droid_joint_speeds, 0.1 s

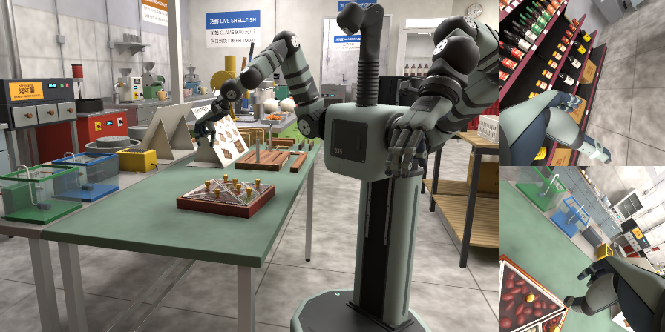R joints 163 8 13 113 53 -25 37, 470 -319 188, 0 -1 -100, 45 -89 1, 22, tips 13 15 104, 13 63 106, 5 37 62, -8 34 55. L joints 170 49 17 85 56 -28 -59, 502 450 263, 1 -1 -100, -100 -8 -1, 81, tips 13 10 103, 18 -89 104, 3 -89 105, -11 -90 102. Torso joints 568. Base. Camera 1069 806 411, -55 -80 -23, -82 57 0

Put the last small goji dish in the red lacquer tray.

done
